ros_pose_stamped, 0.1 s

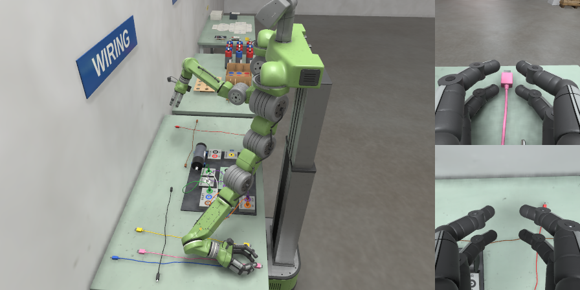R 568 -337 1069, 41 0 -91, 0 -100 0, 30, tips 18 -23 147, 18 23 146, -18 23 147, -18 -23 147. L 110 513 828, -95 5 -31, 6 100 0, 19, tips 18 18 146, 18 -17 146, -18 -19 147, -18 19 147. Base. Camera 193 1229 1925, 6 -80 -59, -100 -8 0
right_pose: {position: {x: 0.5682, y: -0.3371, z: 1.0686}, orientation: {x: -0.978, y: 0.001, z: -0.209, w: 0.000}}
right_gripper: {position: 0.0303}
right_thumb: {thumb_x: 0.0184, thumb_y: -0.0232, thumb_z: 0.1466}
right_index: {index_x: 0.0184, index_y: 0.0232, index_z: 0.1464}
right_middle: {middle_x: -0.0184, middle_y: 0.0231, middle_z: 0.1467}
right_ring: {ring_x: -0.0184, ring_y: -0.0228, ring_z: 0.1465}
left_pose: {position: {x: 0.1100, y: 0.5127, z: 0.8278}, orientation: {x: -0.023, y: -0.808, z: -0.017, w: 0.589}}
left_gripper: {position: 0.0192}
left_thumb: {thumb_x: 0.0184, thumb_y: 0.0178, thumb_z: 0.1463}
left_index: {index_x: 0.0184, index_y: -0.0174, index_z: 0.1462}
left_middle: {middle_x: -0.0184, middle_y: -0.0190, middle_z: 0.1466}
left_ring: {ring_x: -0.0184, ring_y: 0.0190, ring_z: 0.1467}
base: {forward: 0.0000, left: 0.0000, turn_left: 0.000}

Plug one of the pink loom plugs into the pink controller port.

right_pose: {position: {x: 0.5682, y: -0.3371, z: 1.0689}, orientation: {x: -0.978, y: 0.001, z: -0.209, w: 0.001}}
right_gripper: {position: 0.0300}
right_thumb: {thumb_x: 0.0184, thumb_y: -0.0225, thumb_z: 0.1465}
right_index: {index_x: 0.0184, index_y: 0.0233, index_z: 0.1464}
right_middle: {middle_x: -0.0184, middle_y: 0.0226, middle_z: 0.1466}
right_ring: {ring_x: -0.0184, ring_y: -0.0234, ring_z: 0.1465}
left_pose: {position: {x: 0.1084, y: 0.5118, z: 0.8291}, orientation: {x: -0.031, y: -0.807, z: -0.022, w: 0.589}}
left_gripper: {position: 0.0196}
left_thumb: {thumb_x: 0.0184, thumb_y: 0.0176, thumb_z: 0.1463}
left_index: {index_x: 0.0184, index_y: -0.0177, index_z: 0.1463}
left_middle: {middle_x: -0.0184, middle_y: -0.0190, middle_z: 0.1476}
left_ring: {ring_x: -0.0184, ring_y: 0.0190, ring_z: 0.1477}
base: {forward: 0.0000, left: -0.0001, turn_left: 0.000}
